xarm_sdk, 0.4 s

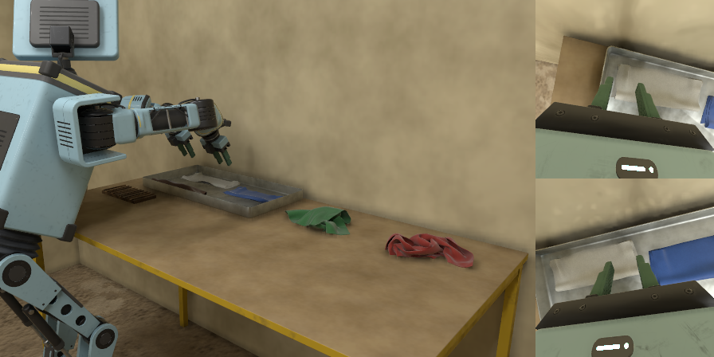R 709 -71 912, 52 0 -86, 1 -100 0, 40. L 707 145 912, 51 1 -86, 1 -100 0, 40. Base. Camera -667 -1492 1366, 73 63 -26, 66 -75 1
right.set_servo_cartesian([709.2, -71.2, 911.9, 179.9, -31.1, 0.6])
right.set_gripper_position(311)
left.set_servo_cartesian([707.3, 145.4, 912.0, -179.9, -30.7, 0.4])
left.set_gripper_position(313)
base.move(0.0, 0.0, 0.0)

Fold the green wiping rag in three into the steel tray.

right.set_servo_cartesian([704.9, -71.1, 916.5, 179.7, -30.1, 0.7])
left.set_servo_cartesian([702.7, 145.7, 916.7, -180.1, -29.8, 0.6])
